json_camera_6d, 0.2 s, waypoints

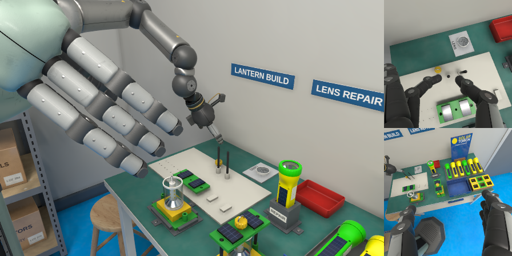R -72 -16 292, 60 51 61, 48 38 -79, 126, tips 0 -75 145, 23 74 147, 0 74 147, -23 74 147. L 87 31 984, 47 70 54, 32 44 -84, 26, tips 0 24 145, 23 -100 132, 0 -20 146, -23 -99 132. Base. Camera 587, -2 -91 -41
{"right": {"position": [-0.072, -0.016, 0.292], "rotation": [0.637, -0.771, 0.023, 0.483, 0.375, -0.791], "gripper": 0.126, "thumb": [0.000, -0.075, 0.145], "index": [0.023, 0.074, 0.147], "middle": [0.000, 0.074, 0.147], "ring": [-0.023, 0.074, 0.147]}, "left": {"position": [0.087, 0.031, 0.984], "rotation": [0.823, -0.568, 0.013, 0.316, 0.438, -0.841], "gripper": 0.026, "thumb": [0.000, 0.024, 0.145], "index": [0.023, -0.100, 0.132], "middle": [0.000, -0.020, 0.146], "ring": [-0.023, -0.099, 0.132]}, "base": [0.000, 0.000, 0.000]}

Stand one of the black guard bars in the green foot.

{"right": {"position": [-0.071, -0.015, 0.292], "rotation": [0.637, -0.771, 0.023, 0.483, 0.376, -0.791], "gripper": 0.126, "thumb": [0.000, -0.075, 0.145], "index": [0.023, 0.074, 0.147], "middle": [0.000, 0.074, 0.147], "ring": [-0.023, 0.074, 0.147]}, "left": {"position": [0.091, 0.043, 0.994], "rotation": [0.822, -0.570, 0.008, 0.310, 0.436, -0.845], "gripper": 0.025, "thumb": [0.000, 0.023, 0.145], "index": [0.023, -0.104, 0.128], "middle": [0.000, -0.022, 0.146], "ring": [-0.023, -0.103, 0.128]}, "base": [0.000, 0.000, -0.001]}
